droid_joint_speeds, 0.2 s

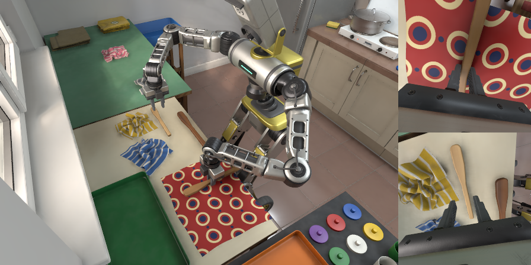R joints 89 54 -95 105 88 -84 -38, 436 -239 104, 0 0 -100, -100 1 0, 37. L joints 53 50 -68 110 66 -92 55, 398 213 19, -1 1 -100, 0 100 1, 18. Torso joints 374. Base. Camera 734 707 919, -34 -61 -72, -87 49 0

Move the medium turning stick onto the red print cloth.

[0.00, 0.00, 0.00, 0.00, 0.00, 0.00, 0.00, 0.66, -0.03, 0.00, -0.02, -0.01, -0.03, 0.03, 0.00, 1.00, 0.000, 0.000, 0.000, 0.00]
